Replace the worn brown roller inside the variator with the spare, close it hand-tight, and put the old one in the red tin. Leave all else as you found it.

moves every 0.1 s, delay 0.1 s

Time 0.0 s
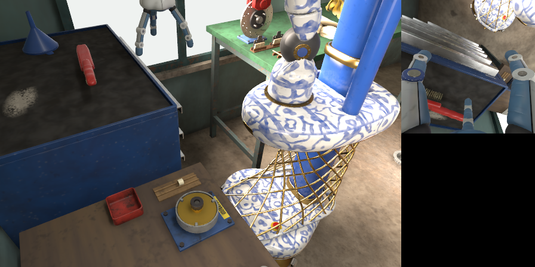C540 R472577444499600500537500407142t500418647i571541647m429541647e552503453

hold
R501500495500511500500t500506500i495497500m505497500
R503500487500527500500t500512500i490494500m510494500
R506500477500537500500t500511500i490494500m510494500
R508500469500539500500t500509499i491495499m509495499
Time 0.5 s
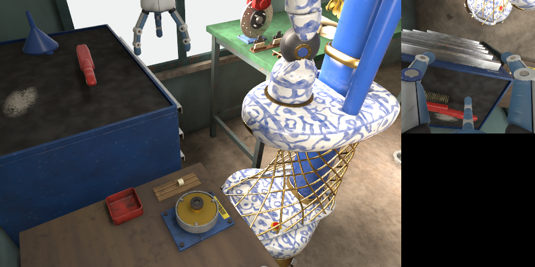C540 R473577440499600500511500401130t500427647i563536647m437536647e553503453

R510500461500540500500t500506500i491495500m509495500
R512499455500540500500t500505500i490495500m510495500
R513499451500540500500t500506500i490494500m510494500
R512500451499540500500t500507500i490494500m510494500
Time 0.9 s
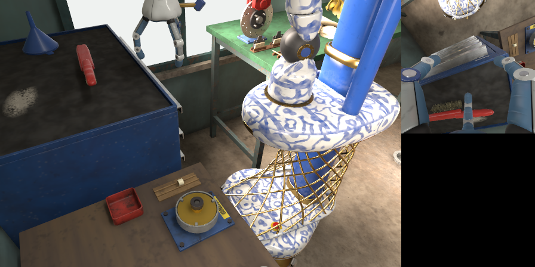C540 R477577422499600500452500412107t500436647i551530647m449530647e554502449

R512500451499540500500t500508500i490494500m510494500
R513500451499540500500t500508500i490494500m510494500
R513500450499540500500t500508500i490494500m510494500
R512501450500540500500t500508500i490494500m510494500
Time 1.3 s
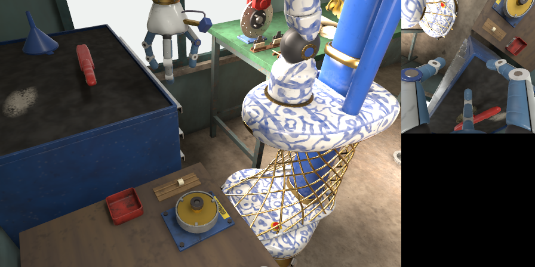C540 R484577397500600500407500463078t500447647i538522647m462522647e550504443

R512502451500540501500t500508500i489494500m511494500
R513504451499540501500t500511500i495497500m505497500
R513506451499540500500t500512500i495497500m505497500
R512510451499540500500t500512500
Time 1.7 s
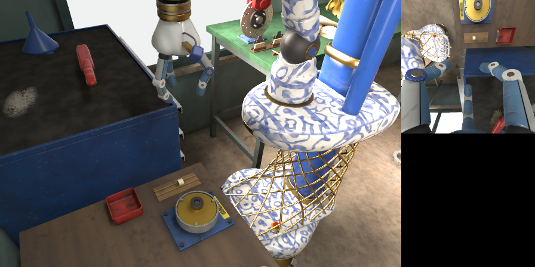C540 R488578378500600501401499515058t500458647i530517647m470517647e546506436

R511515453499540501500t500505499i492495498m508495498
R511520455499540501500t500518494i475486489m525486489
R510526459499540501500t500502500i499500500m501500500
R509533464499540501500t500500502i508505503m492505503
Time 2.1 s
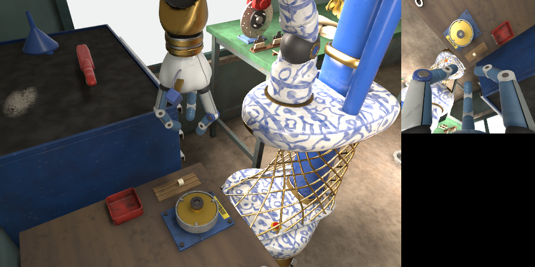C540 R494588355500600501433499574022t500474644i514508642m486508642e541513420

R507537472499540501500t500495503
R505538481499540501500
R502534489499540501500i502501500m498501500
R500527495499540501500
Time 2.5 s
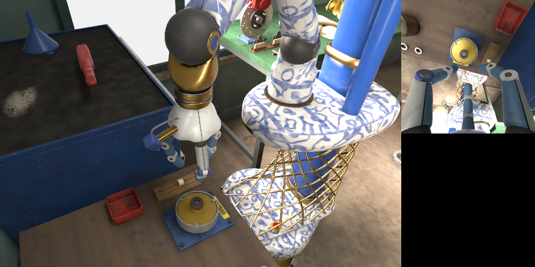C540 R497602346500600501480499598045t500469647i526515647m474515647e540518412

R500519499499540500500
R500512501500540500500
R499506501500529501500e501501498
R499502500500513501500
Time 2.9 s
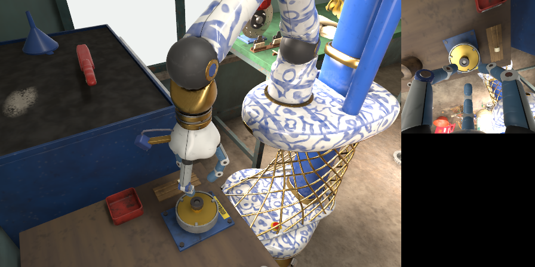C540 R496610345500600500541500591046t500469647i526515647m474515647e541521407

hold
hold
R500510497500480500500t500501500i499500500m501499500
R499520494500463499500t500506498i493496498m507496498
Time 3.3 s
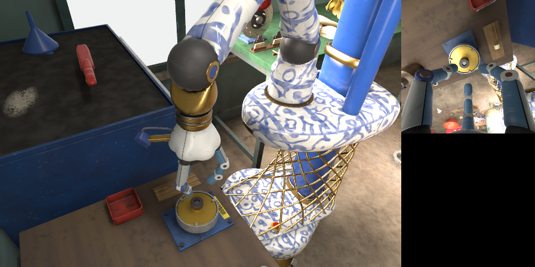C540 R496610345500600500540500592046t500469647i526515647m474515647e541521408

R499524494500466499500t500502500i499499500m501499500
R499523496499477500500
R500519498499489500500
R500516499500497500500
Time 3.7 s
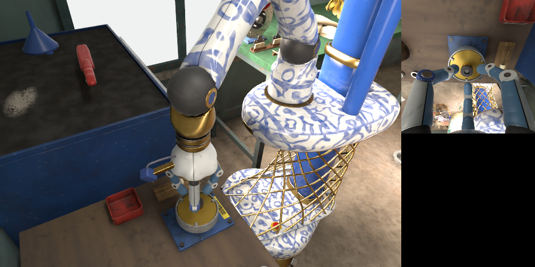C540 R496620343500600500497500600041t500471647i524514646m476514646e537525405

R500512500
R500508501
R500504501
R500501500
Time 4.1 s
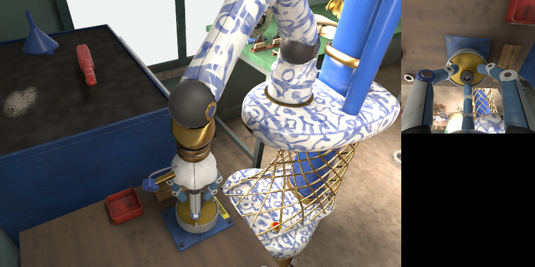C540 R496625343500600501496499600042t500471647i525514646m475514646e536527404

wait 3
Rt500503500i498499500m502499500
Rt500506500i496498500m504498500
Ri496498500m504498500
Rt500506500i496498500m504498500
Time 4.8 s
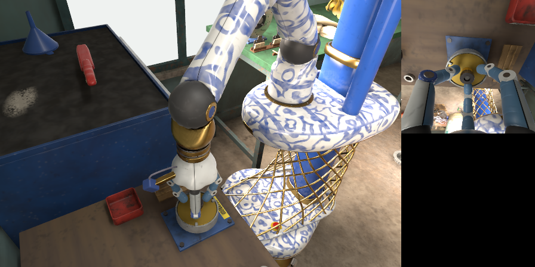C540 R496625343500600500496500600034t500476647i522513647m478513647e536527404

Rt500506500i496498500m504498500
Rt500506500i496498500m504498500
Rt500501500i496498500m500500499
Rt500500499i496498500m500500499
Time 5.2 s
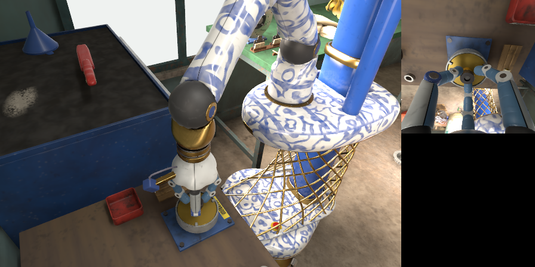C540 R496625342500600500496500600027t500480648i518511647m480512647e536527404

Ri496497500
Ri496497500
Ri496497500m499500500
Rt500503499i497499498m503498499
Rt500507497i493497496m507496497
R501500500t500506498i495497497m506496498
Rt500506498i494496497m506496498
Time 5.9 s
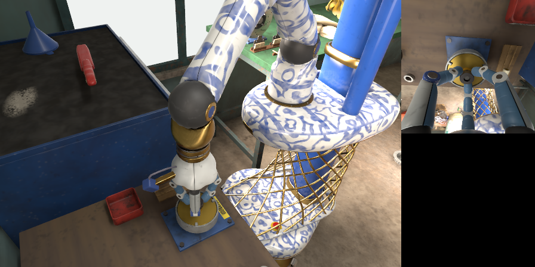C540 R496625343500600500496500600023t500481646i514508646m480512646e536527404

Ri493496497m506496498
Ri493496496
hold
Rt500506497i492496496m507495497
R500500500500498500500t500510496i488493494m511493495
R500500500500488500500t500519490i477487485m523486487
R501499500499478500500t500526484i469482475m531481478
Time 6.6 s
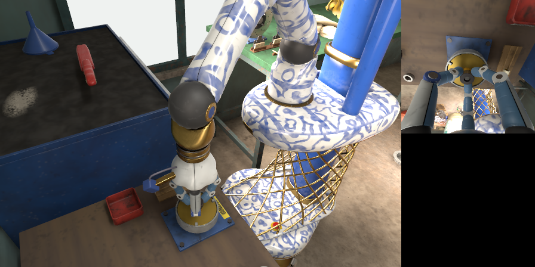C540 R496625342500600500489500599021t500481646i513508646m480511646e535527404

R501499499499473500500t500529482i467480472m535480474
R502499499500473500500t500530481i468479470m538481471
R502499500500477500500i470477471m539483471
R502499500500482499500i471474470m540485471
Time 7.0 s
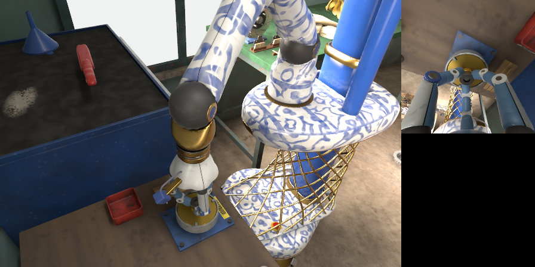C540 R496626342499600500457500590021t500483645i509512645m478506646e534527405

R502499501500487499500i473473471m541487471
R502499501500492500500t500528482i473471471m542489471
R502498501500494500500
R502498501500494500500i475469471m543491471
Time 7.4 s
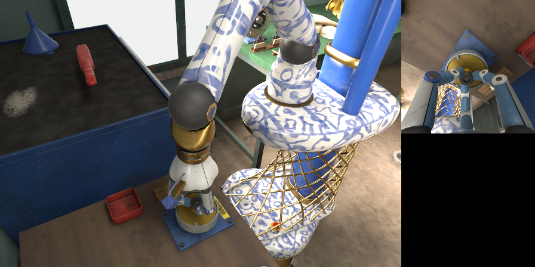C540 R496626342500600500442500581021t500483645i507513645m477505645e532527406

R502498501500493500500
R502498501500490500500t499528482i476467470m544492471
R502498501500484500500
R502498501500477500500t499528482i476465470m545494471
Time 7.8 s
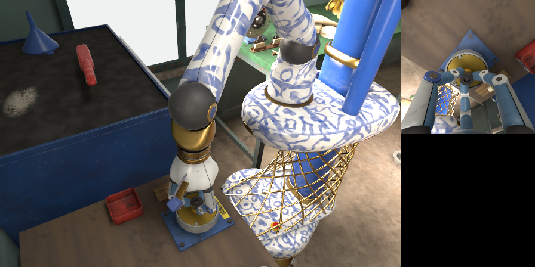C540 R496626342500600500431500572021t500483645i507513645m477504645e532527406

R502499501500472500500
R502499501500470500500t499522488i478472476m537493478e491502506
R501499500500480500500t500508496i490491494m511495495
Rt500500499i494505499m496496501
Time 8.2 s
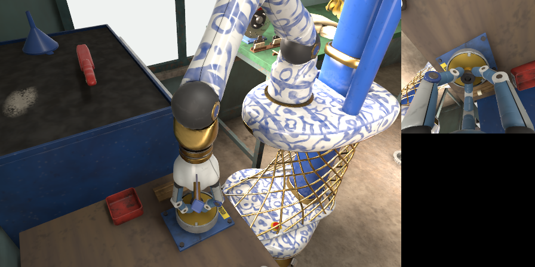C540 R497625342500600500410500545021t500482646i515508646m483511645e530528408

Rt500500499m495497500
Rt500499500i497502499m496498500
Rt500499500i498503499m497498500
Rt500495500i504504499m494500500
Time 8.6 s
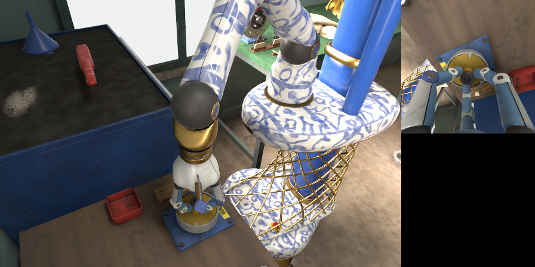C540 R497625342500600500409500542026t500480646i512513646m476509646e529528408

Rt500491500i512505499m494505500
Rt500493501i513502500m497506500
Ri509500501m501505500
Ri504499501m503502500
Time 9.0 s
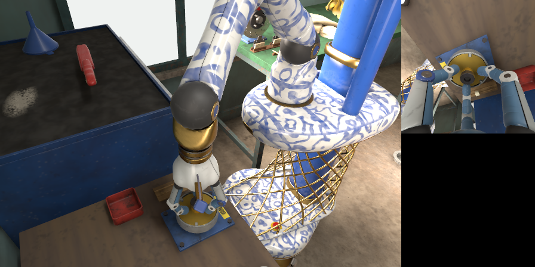C540 R497625342500600500409500542043t500472646i524516646m472514646e529528408

Ri501499501
hold
Ri500499500
hold
R500499500500504500500
R500499501500522500500
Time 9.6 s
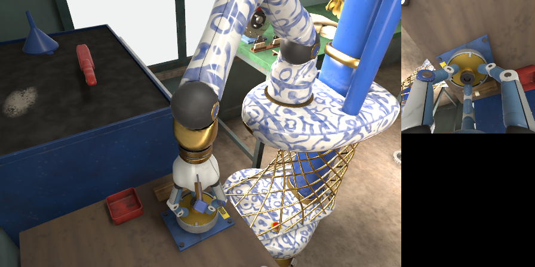C540 R497625342500600500410500543042t500471647i525515647m474514646e529528408

R500500501500541500500
R501499501500550500500
R501499501500552500500
R501499501501552501500
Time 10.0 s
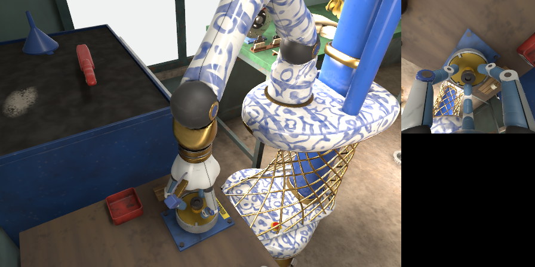C540 R497625342500600500460500592042t500472647i525515647m474514646e534527405

R500500501501552501500
R501500501500552500500
R501499502500549500500t500503500i498499500m502499500
R500499501500530501500t500505500i496497500m504498500
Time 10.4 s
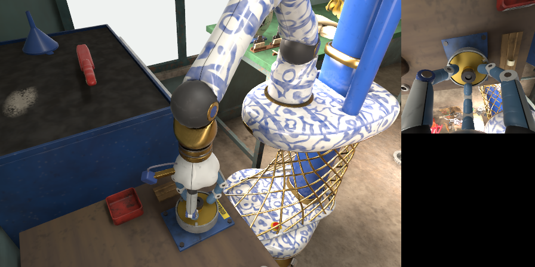C540 R497625342500600500527500596042t500472647i525515647m474514646e538526403

Rt500505500e506500496
R500500500500501500500t500505500i496497500m504498500
Rt500505500i496498500m504498500
Rt500505500i495498500m504498500
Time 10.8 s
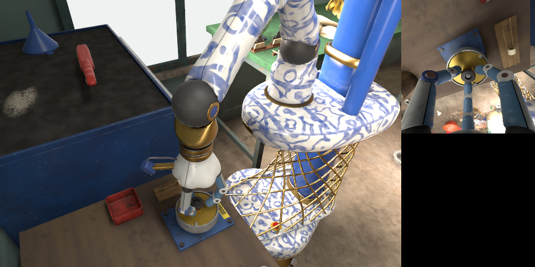C540 R497625342500600500544500590030t500479647i520511647m479512646e541526401

Rt500505500i495498500m504498500
Rt500499500i495497500m504498500
Rt500499499i500500499m504498500
Rt500506498i495497498m504498499
Rt500514495i487493493m511494494
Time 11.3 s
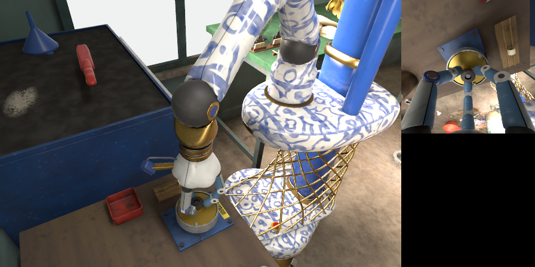C540 R497625343500600500543500590025t500480647i518510647m483510647e540526401

Rt500515494i483490491m514492492
R500500501500498500500
R500499501500487500500
R500499501500474500500t500514494i483490491m515492492
R501499500500464500500t500516492i482488489m517491490
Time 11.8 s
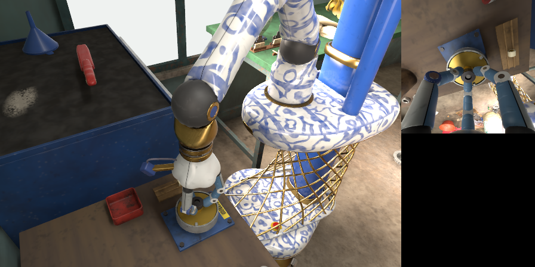C540 R497625342500600500536500593022t500482647i516510646m483509646e540526402

R501499500500463499500t500518491i481486488m520491488
R501499501500476499500m521490488
R500499501500491500500t500518491i480485487m521490488
Rt500516492i482487489m519491490
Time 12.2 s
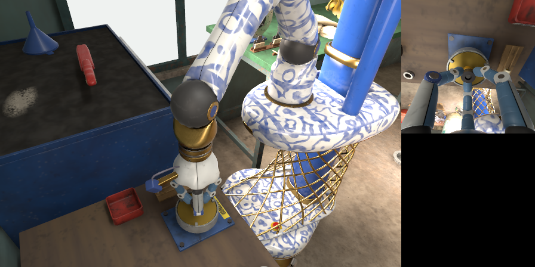C540 R497625342500600500490500599021t500482647i516510646m483508646e537526403

Rt500518491i480486487m521490488
R501499500500497500500t500516492i482487489m518491490
R501499500500477500500t500517492i481486488m520491489
R500499501500455500500t500515493i484488490m516492491
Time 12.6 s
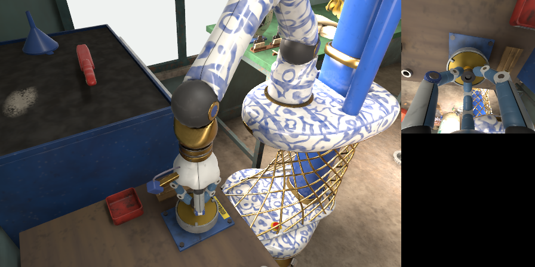C540 R497625342500600500487500599021t500482647i516510646m483509646e537526403

R500499501500445499500t500516492i482487489m518491490
R500499500500444499500
R500499500500444499500
R500499500500443500500e486502509
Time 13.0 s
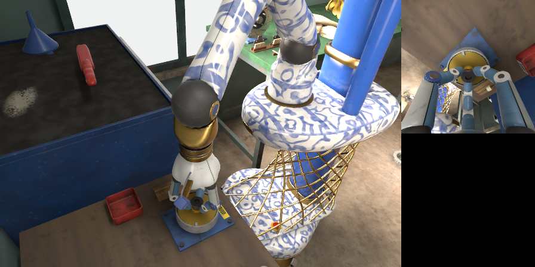C540 R497625343500600500422500563022t500482647i516510646m484509646e533527406

R500499500500444500500
R500499500500444499500
R500499500500444499500
R500499500500444499500
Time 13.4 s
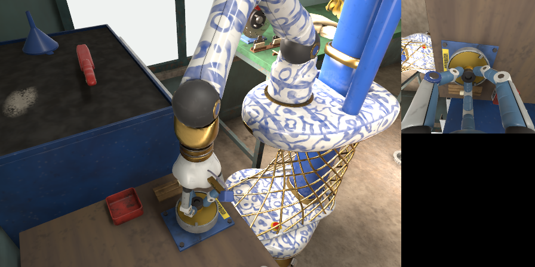C540 R497625343500600500402500482022t500482646i516510646m483509646e528528410

R500499500500444499500
R500498500500444499500
R500498500500443499500e486507509
R500499500500444500500
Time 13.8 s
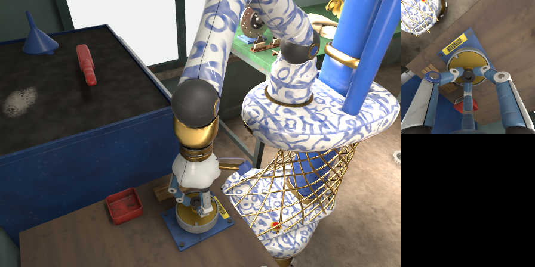C540 R497625343500600500449500414022t500482646i516510646m484509646e523530413

R500498500499444500500
R500498499500444499500
R500498499500444499500
R500498500500444500500e487510507
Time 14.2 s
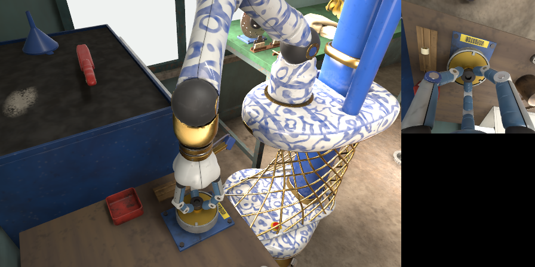C540 R497625343500600500531500405022t500482647i516509646m484509646e517533416

R500498500500443500500
R500498500500444500500
R500498500500444500500
R500498500500444499500
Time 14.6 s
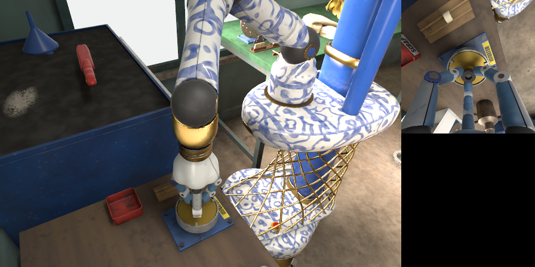C540 R497625343500600500596500472022t500482646i517509647m484509646e511538419

R500498500500444499500e488512506
R500498500500444500500
R500498500499444500500
R500498500500444500500
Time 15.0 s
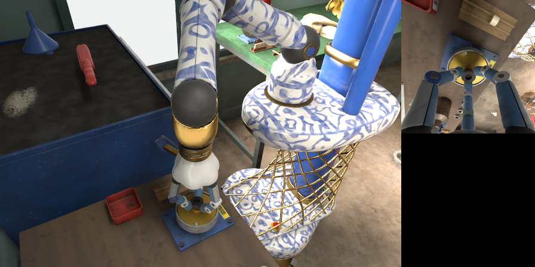C540 R497625343500600501589500545022t500482646i517510647m484510646e507542421

R500498500500444500500e491513504
R500498500500447500500t500512495i486490492m513492492
R500498500500467500500t500504499i495496498m505497498
R500498500500489500500t500499500i501500500m500501500
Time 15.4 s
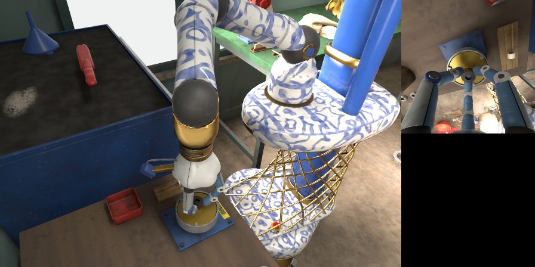C540 R497625343500600500521500598022t500482647i516510647m483510646e503548422

Rt500499500m500501500
Rt500498499i502500499m499501499
Rt500498499i502501499m499501499
Rt500495500i504502500m497502500
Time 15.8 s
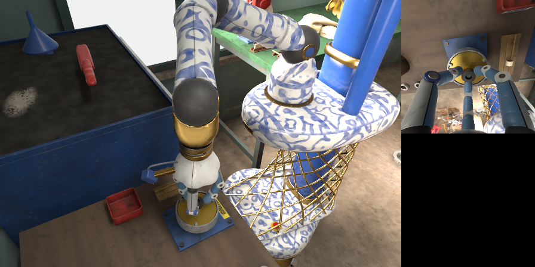C540 R497624343500600500517500599027t500480646i518511647m481511646e503548422

Rm497502500
Ri502501500
Rm499500500
hold
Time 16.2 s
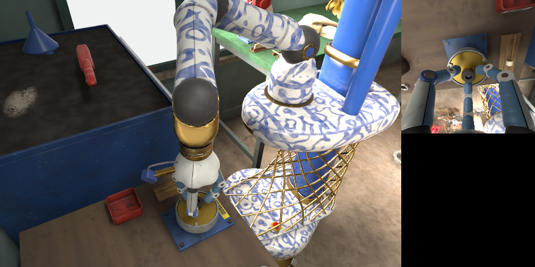C540 R497624343500600500517500599034t500475647i522513647m478513646e503548422

hold
R500499500500524500500
R500499500500548500500
R500500500500557500500e507489498
R500500500500557500500
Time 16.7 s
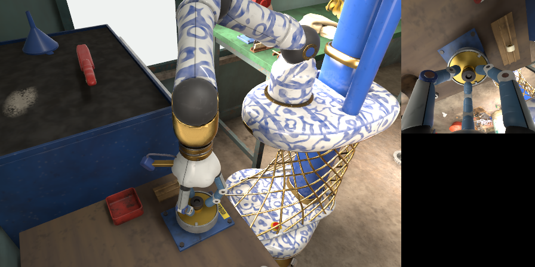C540 R497624343500600500559500580035t500475647i522513647m478512646e505545422

R500499500500558501500
R500499501500558501500
R500500501500557500500e509491497
R500500500500557500500
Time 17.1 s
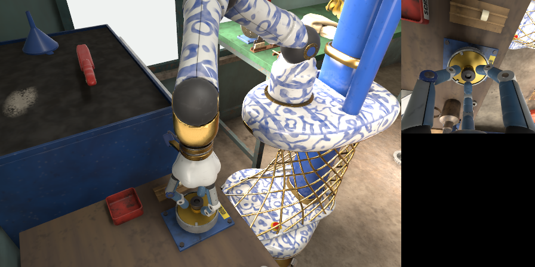C540 R497624343500600500600500494035t500475647i522513647m478512646e510539420

R500499500500557500500
R501499500500557500500
R500500500500558500500
R500500500500557501500e510492495
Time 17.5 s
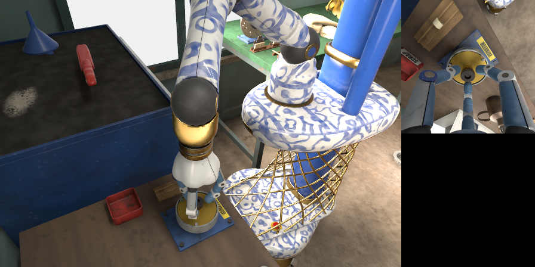C540 R497624343500600500560500420035t500475647i522513647m478512646e515534417

R500499500500557501500
R500499501500557500500
R500500500500557500500
R500500500500558500500
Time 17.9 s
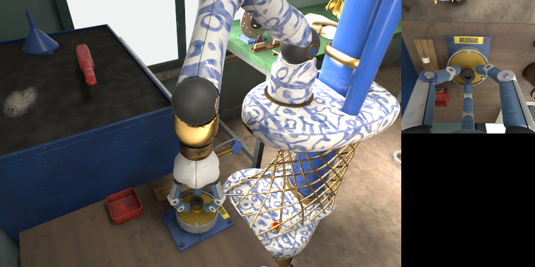C540 R497624343500600500488500401035t500475647i522513647m478512646e519532415

R500499500500557500500
R500499501500557500500
R500500501500557500500e510495494
R500500500500558501500
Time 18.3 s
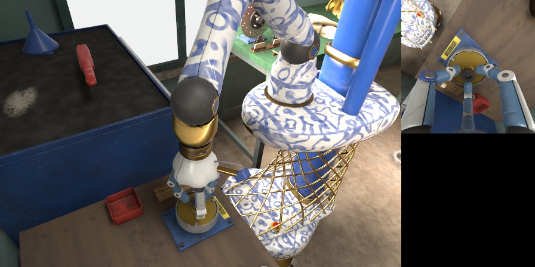C540 R497624343500600500416500446035t500475647i522513647m478512646e525529412

R500500500501557501500
R501499500501557500500
R500499500500557501500
R500499500500558501500
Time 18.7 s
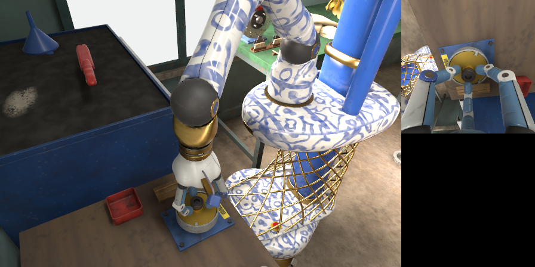C540 R497624343500600500408500540035t500475647i522513647m478512646e532527407

R501500500500557501500e510498494
R500500500500557501500
R500500501500557501500
R500499500500557501500
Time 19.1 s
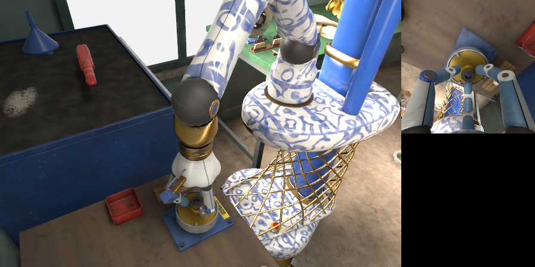C540 R497624343500600500472500596035t500475647i522513647m478512646e536526404

R500499500500557500500
R500500500500553500500t500503500i498499500m502499500
R500500500501533500500t500505500i496498500m504498500
R500500500501512500500t500505500
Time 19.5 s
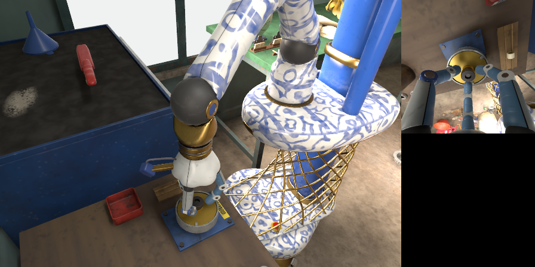C540 R497624343500600500542500591030t500478647i520512647m480512646e541526401

Rt500505500i496497500m504498500
Rt500501500i496497500m504498500
Rt500502499i499499500m501500500
Rt500505498i495497498m504498498
Rt500509496i491495495m508495496
R500500500500495500500t500511496i489494494m511494495
